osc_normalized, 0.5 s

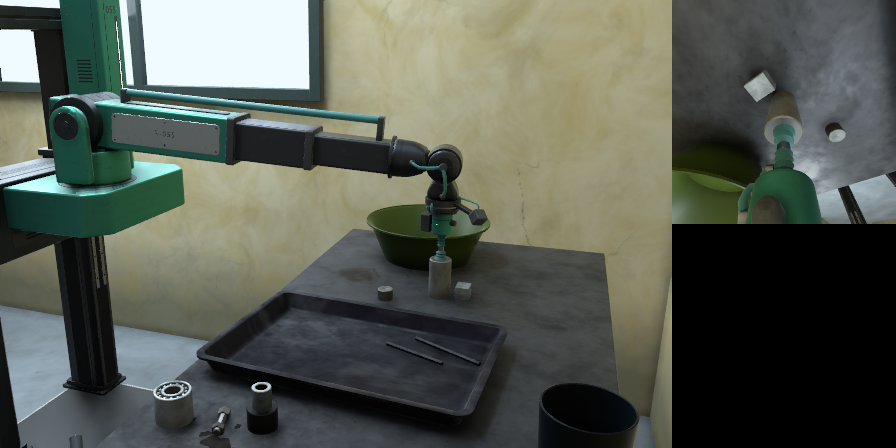R 794 95 81, 0 0 -100, -33 -94 0, 0. Camera 1017 -1131 508, -33 90 -28, 94 34 0

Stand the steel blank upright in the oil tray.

[-0.077, -0.386, 0.360, 0.000, 0.009, -0.134, 1.00]
